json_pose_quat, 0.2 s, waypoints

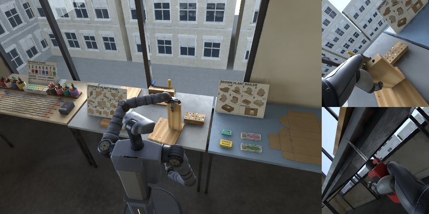R 393 -15 623, 37 93 5, 89 -37 26, 0, tips 24 33 125, 21 47 112, 6 33 95, -8 33 95, -26 44 104. L 549 -160 1052, 0 1 -100, -94 34 1, 47, tips 16 -16 124, 21 -77 125, 4 -77 125, -12 -78 121, -27 -80 109. Base. Camera -696 -348 2225, 72 17 -67, 16 -98 -8
{"right": {"position": [0.393, -0.015, 0.623], "rotation": [0.326, -0.513, -0.459, -0.648], "gripper": 0.000, "thumb": [0.024, 0.033, 0.125], "index": [0.021, 0.047, 0.112], "middle": [0.006, 0.033, 0.095], "ring": [-0.008, 0.033, 0.095], "little": [-0.026, 0.044, 0.104]}, "left": {"position": [0.549, -0.160, 1.052], "rotation": [0.002, -0.573, 0.820, 0.005], "gripper": 0.047, "thumb": [0.016, -0.016, 0.124], "index": [0.021, -0.077, 0.125], "middle": [0.004, -0.077, 0.125], "ring": [-0.012, -0.078, 0.121], "little": [-0.027, -0.080, 0.109]}, "base": [0.000, 0.000, 0.000]}

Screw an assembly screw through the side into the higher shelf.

{"right": {"rotation": [0.325, -0.514, -0.461, -0.647], "thumb": [0.020, 0.054, 0.119], "index": [0.019, 0.033, 0.104], "middle": [0.006, 0.026, 0.078], "ring": [-0.006, 0.025, 0.085], "little": [-0.017, 0.036, 0.098]}, "left": {"position": [0.548, -0.160, 1.088], "rotation": [0.002, -0.574, 0.819, 0.001], "middle": [0.005, -0.077, 0.125], "little": [-0.028, -0.080, 0.109]}}
